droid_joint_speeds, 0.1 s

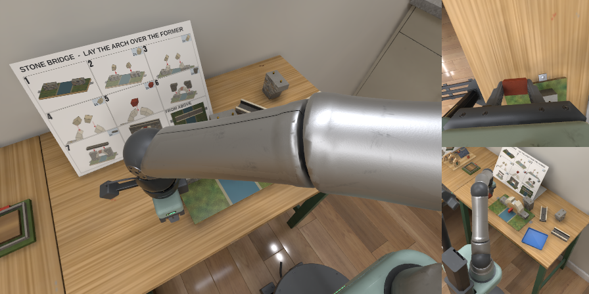R joints -46 36 -6 90 4 54 135, 464 377 71, 1 0 -100, 99 -11 1, 47. Torso joints 458. Camera 247 386 598, 48 -29 -82, -48 -88 3

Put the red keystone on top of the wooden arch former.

[0.31, -0.26, -0.02, 0.10, -0.01, 0.18, -0.46, 0.66, 0.001]
